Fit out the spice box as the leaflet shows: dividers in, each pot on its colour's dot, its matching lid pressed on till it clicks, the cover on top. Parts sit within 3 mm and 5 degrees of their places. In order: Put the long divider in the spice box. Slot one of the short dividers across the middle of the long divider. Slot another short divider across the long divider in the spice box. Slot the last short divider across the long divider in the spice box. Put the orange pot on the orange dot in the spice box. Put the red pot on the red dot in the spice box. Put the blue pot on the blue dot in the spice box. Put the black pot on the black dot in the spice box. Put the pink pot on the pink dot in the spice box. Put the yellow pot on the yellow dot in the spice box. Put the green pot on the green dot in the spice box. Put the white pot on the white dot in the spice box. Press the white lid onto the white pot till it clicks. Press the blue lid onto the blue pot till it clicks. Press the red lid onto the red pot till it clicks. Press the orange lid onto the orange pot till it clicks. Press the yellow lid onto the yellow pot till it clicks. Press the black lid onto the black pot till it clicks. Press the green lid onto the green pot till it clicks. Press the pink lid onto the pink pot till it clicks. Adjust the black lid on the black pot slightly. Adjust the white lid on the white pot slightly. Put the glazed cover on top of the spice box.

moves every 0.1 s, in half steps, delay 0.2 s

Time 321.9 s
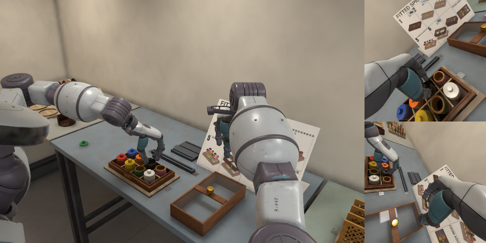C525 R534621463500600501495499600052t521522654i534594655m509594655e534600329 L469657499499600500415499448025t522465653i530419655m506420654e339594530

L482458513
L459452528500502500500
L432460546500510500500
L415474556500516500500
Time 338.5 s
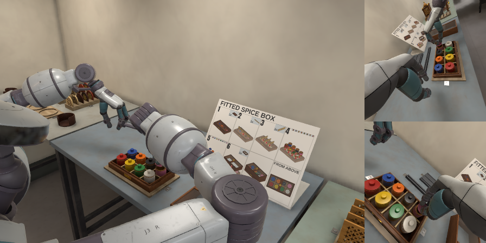C525 R477652491499600500546501589003t522545653i533566654m509570654e526605368 L426640542499600500403499523025t521465653i530420655m506420655e301617516

R500510500t501507498
R499510498
R499510498t500506498e500498500
R500512500
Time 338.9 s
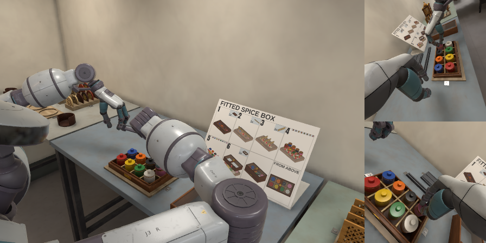C525 R477655491499600500546500589003t522545653i533567655m509570654e526607367 L426640542499600500403499523025t521465653i530420655m506420655e301617516

R500516500
R500520500
R500520500
Ri500497499m500497499
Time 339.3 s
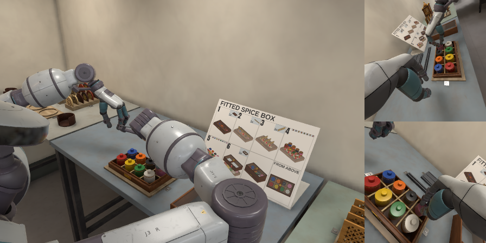C525 R477656491500600500546500589003t522545653i533566654m509569654e526607367 L426640541499600500403499523025t521465653i530420655m506420655e301617516

hold
hold
R502510499t500503499i499499499m500498499
R502504499t499500500i499500500m500500499
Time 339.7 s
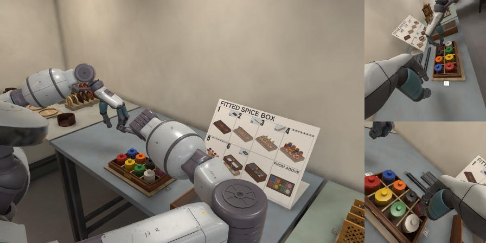C525 R477656491500600500546500589003t522545653i534566654m509569654e526607367 L426640541499600500403499523025t521465653i530420655m506420655e301617516

R500500500t500499500i500501500m500501500
Rt500499500i500501500
Rt500499500i500502500m500501500
R500500500t500498500m500501500
